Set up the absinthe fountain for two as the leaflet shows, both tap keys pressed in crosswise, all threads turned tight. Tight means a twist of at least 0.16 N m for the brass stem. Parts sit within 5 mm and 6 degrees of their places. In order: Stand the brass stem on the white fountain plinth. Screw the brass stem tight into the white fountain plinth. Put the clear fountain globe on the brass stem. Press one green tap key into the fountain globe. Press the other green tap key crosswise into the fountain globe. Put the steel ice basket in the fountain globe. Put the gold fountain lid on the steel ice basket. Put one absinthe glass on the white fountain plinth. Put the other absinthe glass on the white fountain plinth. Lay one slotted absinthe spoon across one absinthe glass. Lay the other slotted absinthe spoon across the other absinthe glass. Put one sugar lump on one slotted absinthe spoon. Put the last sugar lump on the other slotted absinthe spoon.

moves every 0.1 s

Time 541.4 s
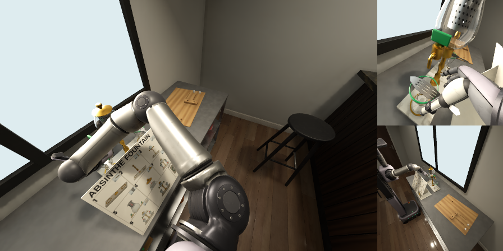C546 R403627325452586520544504589060t513490603i513589604m505537562r492534555e473555322 E439546

hold
Rt499503501i500497501
R503493496t499502501
R507484491t499503501i500497501
R513470485t500505501i500494501
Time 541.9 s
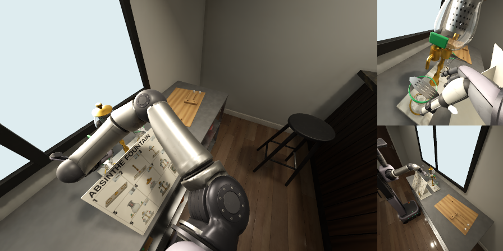C546 R404625323452586520544504590056t512493604i513586605m505537562r492534555e474554322 E439546

R519458479500500501500t500508502i500492502m500500498r500500498
R522453476t500502501i500498501m500499500r500500501e520477502
R522455477500500501500t500505501i500496501m500500499r500500499
R520458479500500501500t500500499i500499499m500500501r500500501
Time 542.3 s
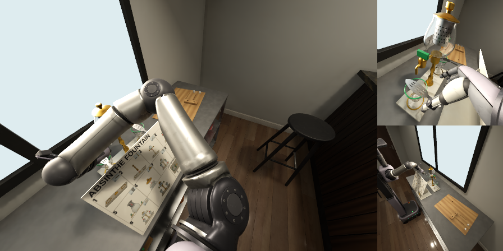C546 R411611317451585520544505590047t513498606i513580606m505536561r492534555e479547323 E439546

R519460481500501501500t500502499
R518461483500501501500t500505499i500500499
R518463484500502502500t500502499i500497499
R518466487499502502500t500503500i500495500
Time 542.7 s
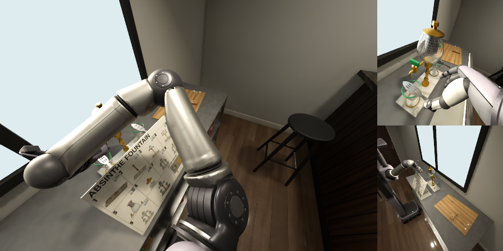C546 R416600312450584520545506589043t513502605i513578605m505537562r492534555e485541322 E439546

R517469491499503502500t500504500i500495500
R514477495499503501500i500496500
hold
R504494498t500501500i500496500
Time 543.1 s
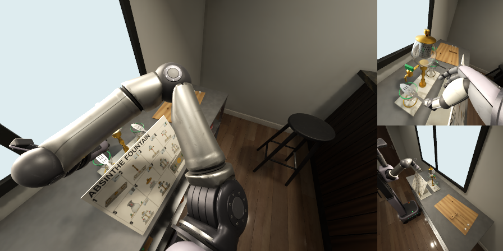C546 R420592310449584520547508588036t513506605i513572605m505537562r492534555e490537322 E439546

Rt500504500i500494500m500500498r500500498
Rt500499500i500498500m500500501r500500501
Rt500501500i500502500m500500501r500500501
Rt500499500r500500501
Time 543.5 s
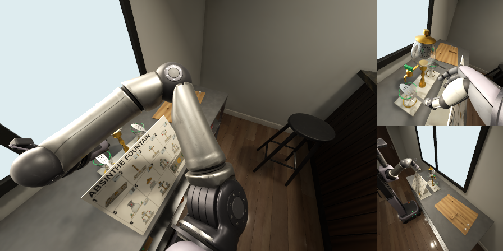C546 R421592310449584521548507588034t513507605i513570605m505537562r492534556e490537322 E439546

B500498500
B500494500
B500487500
B500480500
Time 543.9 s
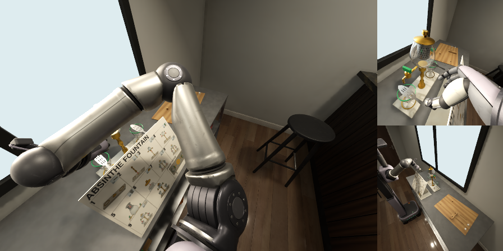C546 R421591310449584521548507588035t513506605i513572605m505537563r492534555e490537322 E439546

B499473500
B499468500
R501499500 B499462500
B499456500
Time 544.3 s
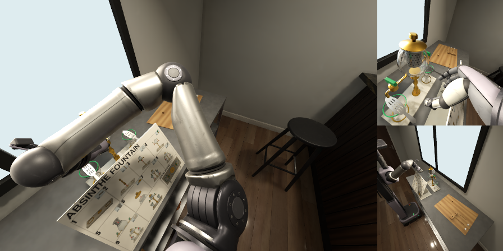C546 R421591310449584521548507588035t513506605i513572605m505537563r492534555e489537321 E439546

B499451500
B499446499
B499442499
B499438500
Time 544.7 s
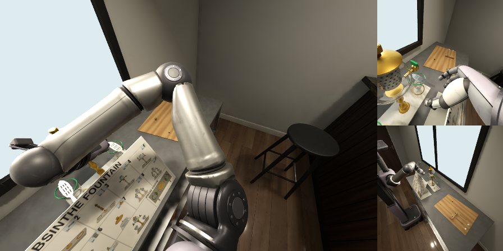C546 R421591310449584521548507588035t513506605i513572605m505537563r492534555e490537322 E439546

B499435500
B499432500
B499429500
B499427500
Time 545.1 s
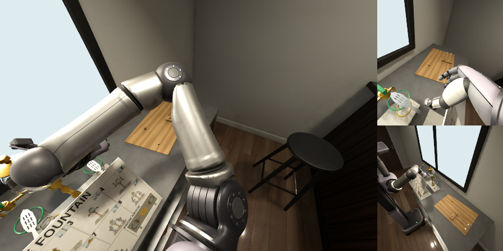C546 R421591310449584521548507588035t513506605i513572605m505537563r492534555e490537322 E439546

B499427499
B499427499
B499426500
B499426500
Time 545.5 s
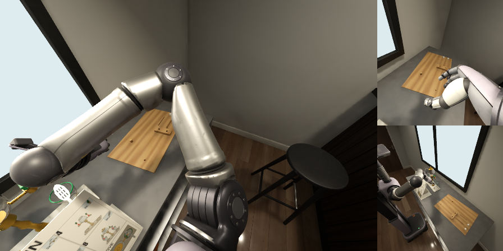C546 R421591310449584521548507588035t513506605i513572605m505537563r492534555e488537319 E439546

B499428499
B499430499
B499433500
B499436500
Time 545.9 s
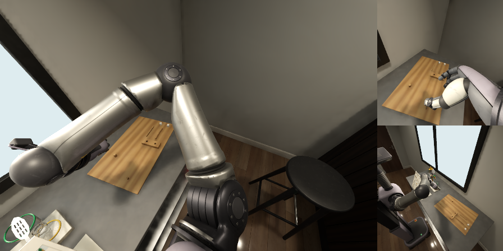C546 R421591310449584520548508588035t513506605i513572605m505537563r492534555e490537322 E439546

B499439500
B499443500
B499448500
B499453500
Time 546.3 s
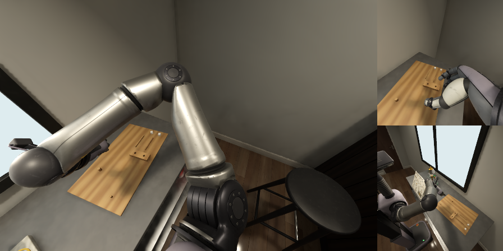C546 R420591310449584520548508588035t513506605i513572605m505537563r492534555e488537319 E439546

B499458500
B499463500
B499469499
B500475499
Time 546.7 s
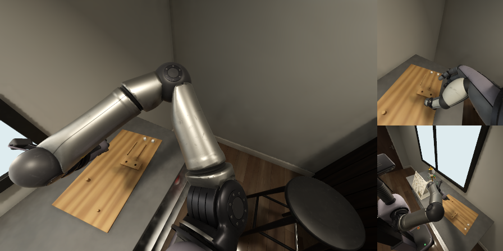C546 R420591310449584520548508588035t513506605i513572605m505537563r492534555e489537320 E439546

B500482500
B500489500
hold
hold
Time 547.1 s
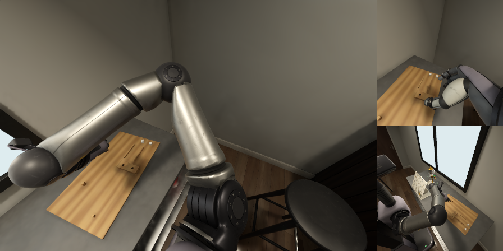C546 R420591310449584520548508588035t513506605i513572605m505537563r492534555e489537321 E439546

hold
hold
hold
hold
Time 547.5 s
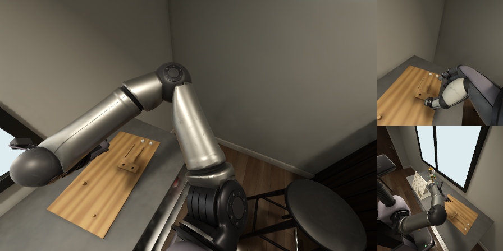C546 R421591310449584520548508588035t513506605i513572605m505537563r492534555e490537322 E439546

hold
hold
R500507506501502500500t500501500i500498500
R500516514501505500500t500505500i500494500m500500498r500500499
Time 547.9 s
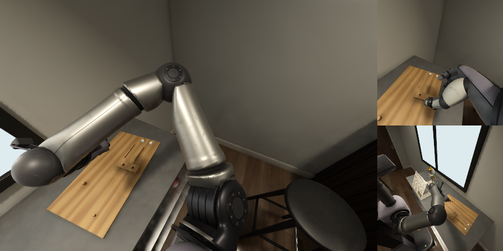C546 R421592311449583521548507587034t513507605i513571605m505537563r492534555e490537322 E439546

R500530527501509500500t500502500i500497500m500500499r500499500
R500539535502512500500t500504500i500495500m501500500r500500501
R500543539502513500500t500504500i500496500m500500501r500500501
R500542538502514500500
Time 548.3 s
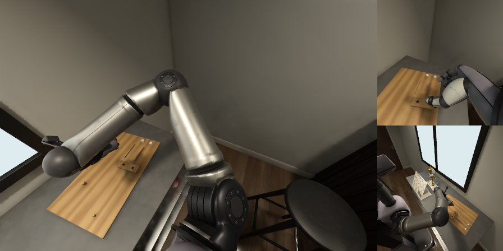C546 R421603321452583528558506582028t513511605i513566605m506537562r492534556e488542325 E439546

R501541537502514500500t500504500
R502542538502514500500t500502500i500497500r500500499
R502547541502516500500t500505499i500494499m500500498r500500498
R503552545502518499500t500501500i500498500m501500500r500500499
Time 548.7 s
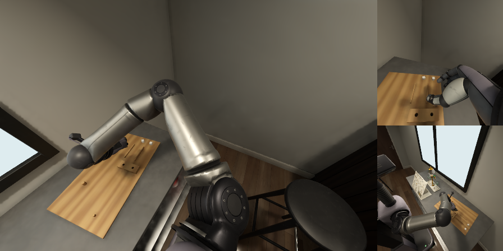C546 R421616334457583536570505571022t513514605i513562605m505537562r492534555e484549327 E439546

R504555547502520499500i500502500m500500501
R506556548502520499500m500500501r500500501
R507554546502520499500
R509552544502519499500
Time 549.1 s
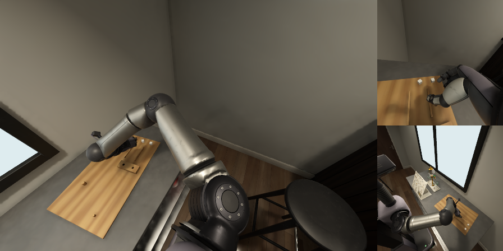C546 R423637351469583547585502552023t513515605i513564605m505537562r492534555e478560327 E439546

R510549541501518499500
R510545537501517498500
R510539531500515499500
R509531524500512499500
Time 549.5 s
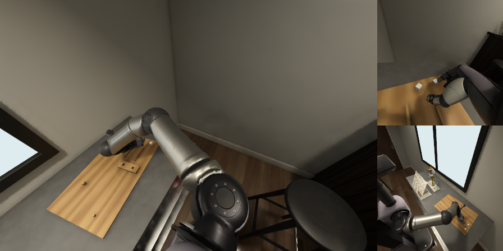C546 R426651363480583552594500535023t513515605i513564605m505537562r492534555e473572326 E439546

R506520515
hold
hold
hold
hold
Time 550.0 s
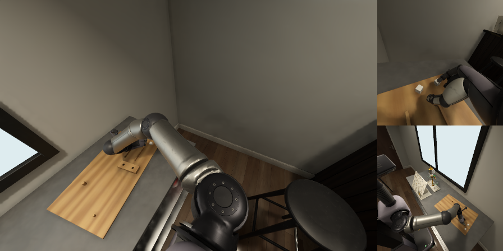C546 R427655367483583553595500531023t513515605i513564605m505537562r492534555e472577325 E439546

hold
R501499499
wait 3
R498503505500501500500
R497508510
R495513515500502500500
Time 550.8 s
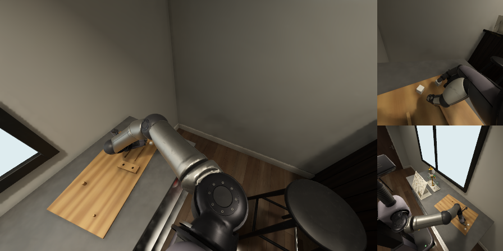C546 R427656368483583553595500530023t513515605i513564605m505537562r492534555e471579325 E439546

R495515517
R495517516
R496517514
R497517512
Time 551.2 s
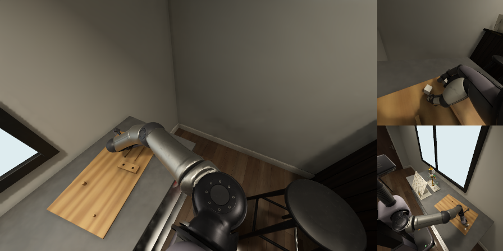C546 R425662373484583553596500529023t513515605i513564605m505537562r492534555e468586321 E439546

R497515510
R498511506
R499505503501500500500
hold
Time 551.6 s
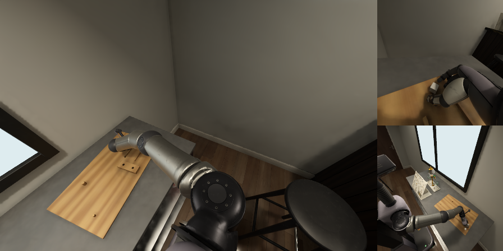C546 R424666376484583553596500529023t513515605i513564605m505537562r492534555e466592318 E439546

Rt500505500i500496500
Rt500513500i500489500
Rt500513500i500489500
Rt500511499i500489500
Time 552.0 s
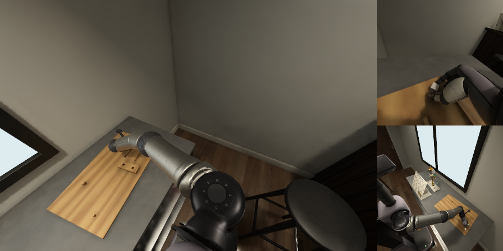C546 R424666376484583554596500529013t513522605i513558605m505537562r492534555e466592318 E439546

Rt500504499i500496499
Rt500507498i501493498m500500497r500500498
hold
Rt501507498r500500497
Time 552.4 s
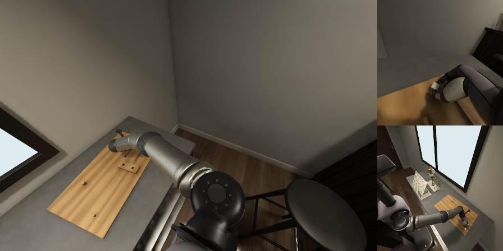C546 R424666376484583554596500529004t513527604i513552605m505537560r492534554e466592318 E439546

Rt501507498m500500497
R500499499r500500498
Rm500500497r500500498
hold
Rm500500497r500500498
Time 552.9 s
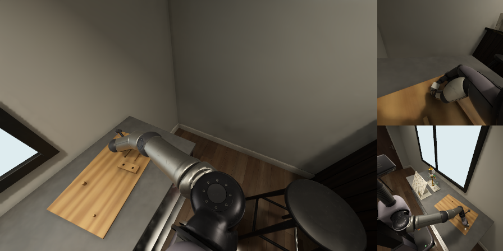C546 R424666377484583554596500529004t513528604i513552605m505537557r492534551e466592317 E439546

hold
hold
R500490498r500501499
R497482496500498500500
R489475489499493500500
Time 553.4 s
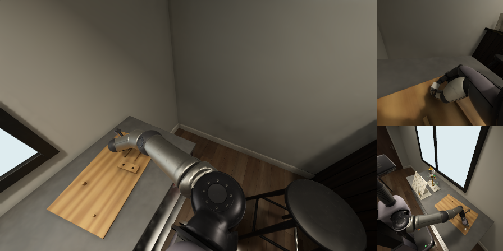C546 R424664376484583554596500529004t513528604i513552605m505537554r492534549e467590318 E439546

R480474481498488500500
R473474473498484499500r500501499
R468475467498480499500
R464473460498476499500
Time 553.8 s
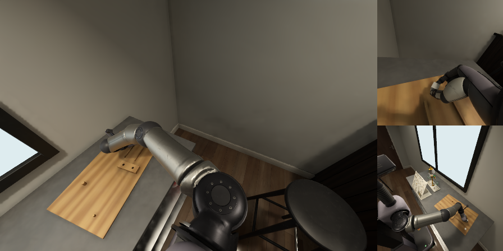C546 R416656369476584549590500544004t513528604i513552605m505537554r492535548e467581320 E439546

R461471455498473498500
R459468449498470498500e498470497
R459467446498468498500e497472496
R460467443498467498500
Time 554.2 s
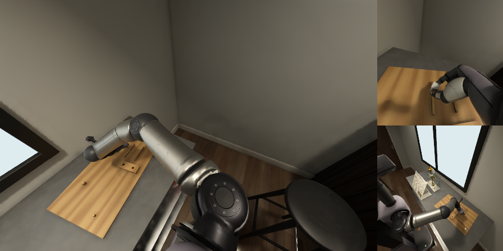C546 R403647354464586537572500570004t513528604i513552605m505537554r492536548e466572320 E439546

R461468441498467498500
R462469439498466498500
R463470438499466498500
R464471437499466499500
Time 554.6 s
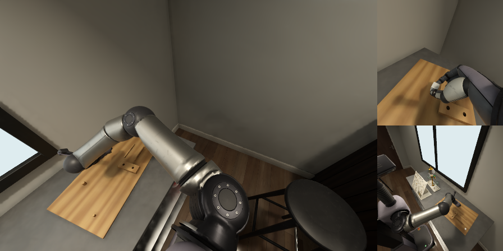C546 R391637335456587521542500591004t513528604i513552605m505537554r492536548e464563317 E439546

R465472436500465499500
R466473435500465500500
R467475434500465500500
R468477433500465500500
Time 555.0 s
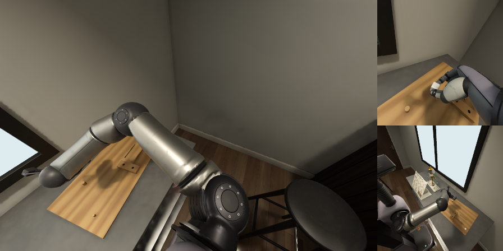C546 R379629314452588502504500600004t513528604i513552605m505537554r492536548e462557312 E439546

R470479432500465500500
R471482432500466500500e491496486
R473485436500468500500
R478489445500473501500
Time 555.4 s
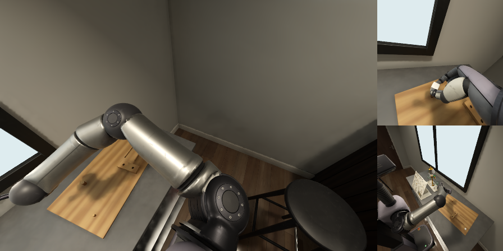C546 R370623292455588485467500595004t513528604i513552605m505537554r492536548e459555308 E439546

R484492458500479501500
R491495473
hold
hold
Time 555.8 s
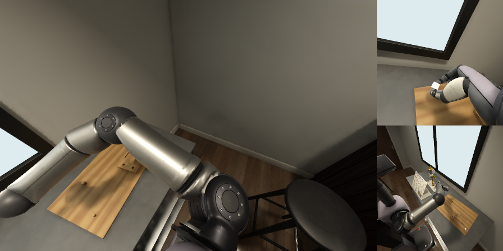C546 R366621281458588477451499587004t513528604i513552605m505537554r492536548e458555305 E439546

hold
hold
B500501500
B501509501
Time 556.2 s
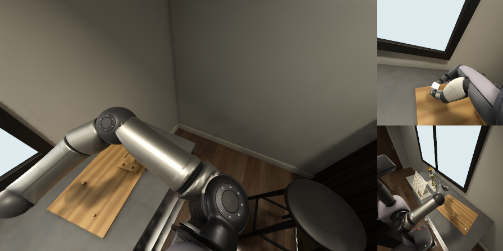C546 R366621281458587476451500587004t513528604i513552605m505537554r492536548e457555305 E439546

B503524502
R498500497 B505539502
B506548503
B505548503
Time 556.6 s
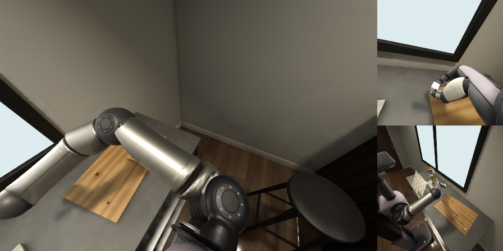C546 R365621281458587476451499587004t513528604i513552605m505537554r492536548e457556304 E439546

B504540502
B503525501
hold
hold
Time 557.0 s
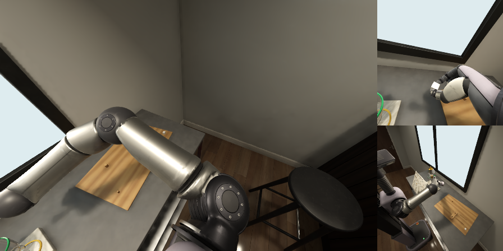C546 R366622282458588477451499587004t513528604i513552605m505537554r492536548e458555306 E439546

hold
R501499499500499500500
hold
hold
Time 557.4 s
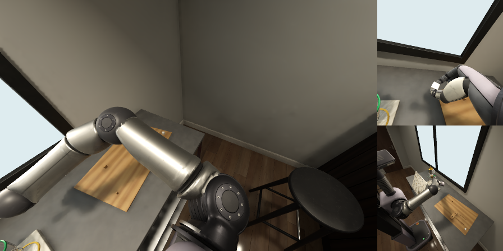C546 R366621281458588476450500587004t513528604i513552605m505537554r492536548e458556305 E439546

hold
hold
E504500
E522500
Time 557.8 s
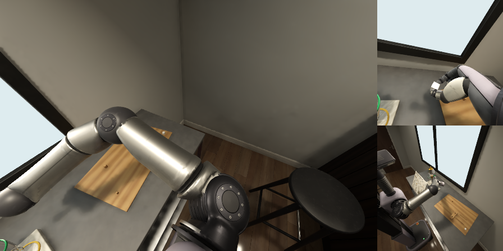C546 R366621282458588477451500587004t513528604i513552605m505537554r492536548e458555305 E439546

E550500
E583500
E613500
E636500
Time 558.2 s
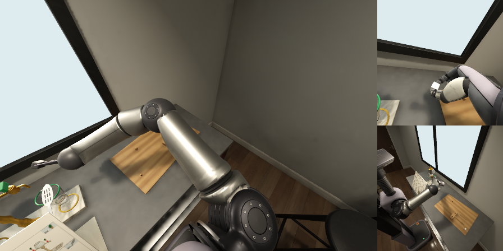C546 R392621326452588493485500599004t513528604i513552605m505537554r492536548e487555315 E460546

E649500
E650500
E640500
E620500
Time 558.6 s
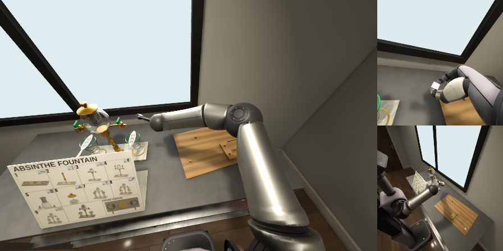C546 R468621372457588522546500589004t513528604i513552605m505537554r492536548e538555307 E496546

E590500
E555500
hold
hold
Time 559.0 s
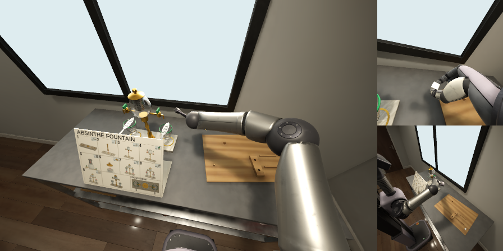C546 R504621375464588532566500575004t513528604i513552605m505537554r492536548e555555295 E510546

hold
hold
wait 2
R491499499500498500500
R482500499501495500500
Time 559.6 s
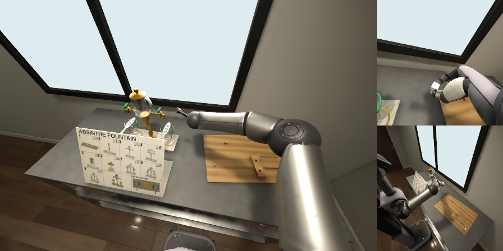C546 R503621375464588532566500575004t513528604i513552605m505537554r492536548e555556295 E511546

R467500500501490501500
R454501500501485502500
R443501499501479502500
R437503499502475503500
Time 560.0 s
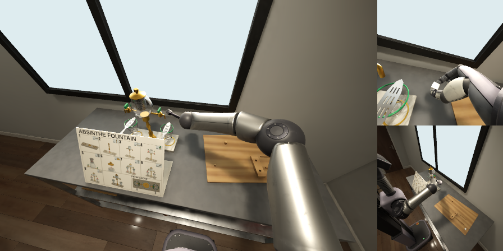C546 R491622375458587527555500583004t513528604i513552605m505537554r492536548e550557297 E511546

R437505498502473504500
R442509497502474505500
R454510497502478505500
R466510497502483504500
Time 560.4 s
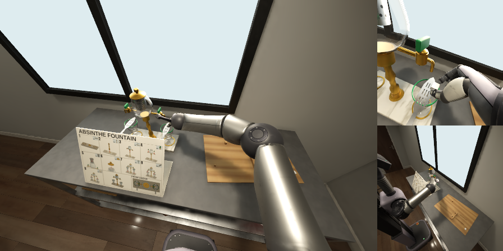C546 R471625374448584515527500596004t513528604i513552605m505537554r492536548e543563299 E511546

R479507497
R490503498501495502500
hold
hold
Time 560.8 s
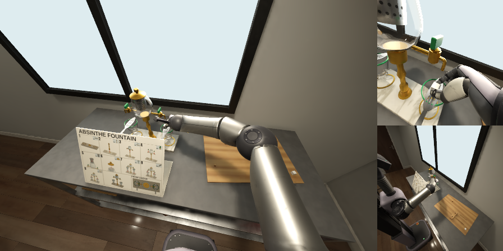C546 R467626373445583512521500598004t513528604i513552605m505537554r492536548e541565299 E511546

hold
hold
hold
R500501504499497496500
R501503507497495493500
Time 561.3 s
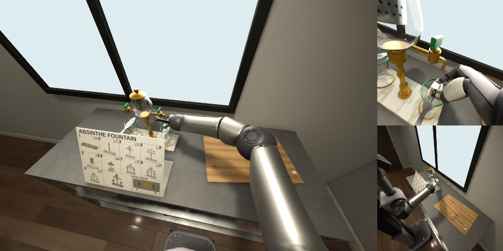C546 R468626374446583511520500598004t513528604i513552605m505537554r492536548e541565299 E511546

R501507509497494491500t502505499i501493498
R501509508497495492500
R500508504
hold
